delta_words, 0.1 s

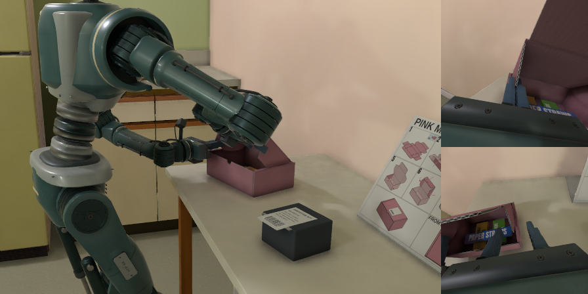R 105 386 1342, 65 60 46, 58 0 -81, 50. L 4 437 1548, 81 -2 59, 59 -3 -81, 2. Base. Camera 1320, 0 28 96, 100 -1 0

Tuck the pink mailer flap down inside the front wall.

R right 23 up 8 near 19 tipnear 7 ccw 5 open 8 L down 3 tipnear 1 tipleft 1 close 2 B500500500
